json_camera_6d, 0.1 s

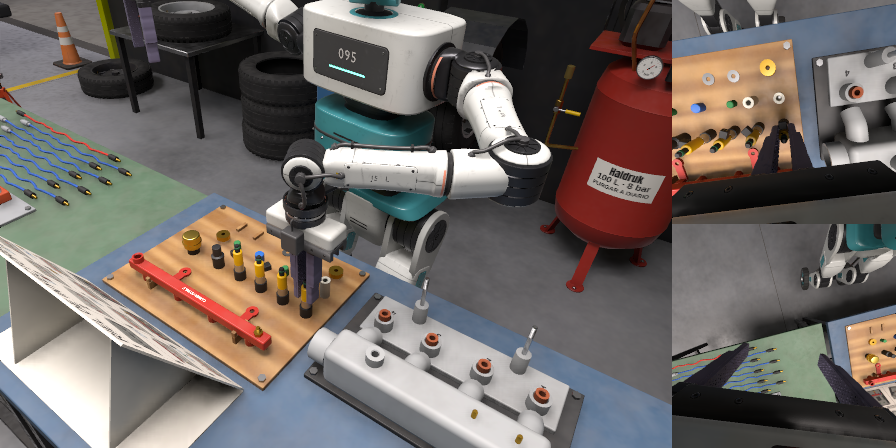R -454 -417 1112, -3 80 59, 54 51 -67, 128. L -53 122 832, -3 80 60, 83 36 -44, 17. Base. Camera 651, 4 -80 -60
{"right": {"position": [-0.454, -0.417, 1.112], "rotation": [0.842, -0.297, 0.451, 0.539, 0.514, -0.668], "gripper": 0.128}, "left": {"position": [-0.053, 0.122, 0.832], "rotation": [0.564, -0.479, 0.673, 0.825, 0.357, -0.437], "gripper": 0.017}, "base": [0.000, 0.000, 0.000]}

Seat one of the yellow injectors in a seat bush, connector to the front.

{"right": {"position": [-0.454, -0.418, 1.112], "rotation": [0.842, -0.297, 0.451, 0.539, 0.514, -0.668], "gripper": 0.128}, "left": {"position": [-0.049, 0.096, 0.811], "rotation": [0.564, -0.477, 0.675, 0.825, 0.358, -0.437], "gripper": 0.000}, "base": [0.000, 0.000, 0.000]}
